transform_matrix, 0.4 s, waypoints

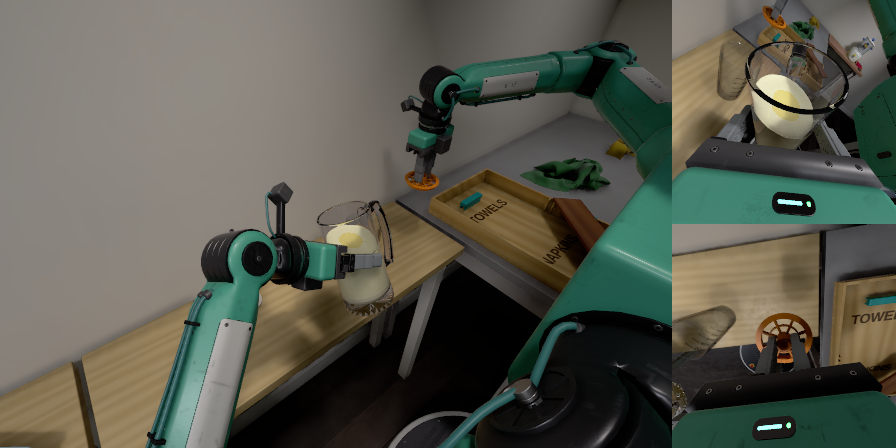R 528 -223 220, 0 -1 -100, 0 -100 1, 21. L 418 124 246, -7 -87 -48, -90 -15 41, 90. Base. Camera 144 412 641, 57 -52 -64, -66 -75 2
right matrix: 1.000 -0.001 0.003 0.528 -0.001 -1.000 -0.006 -0.223 0.003 0.006 -1.000 0.220; gripper: 0.021
left matrix: 0.435 -0.898 -0.072 0.418 -0.461 -0.154 -0.874 0.124 0.774 0.413 -0.481 0.246; gripper: 0.090
base: 0.000 0.000 0.000

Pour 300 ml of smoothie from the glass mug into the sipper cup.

right matrix: 1.000 0.000 -0.001 0.528 0.000 -1.000 -0.001 -0.222 -0.001 0.001 -1.000 0.221; gripper: 0.017
left matrix: 0.440 -0.894 -0.078 0.425 -0.448 -0.144 -0.882 0.055 0.778 0.424 -0.464 0.223; gripper: 0.077
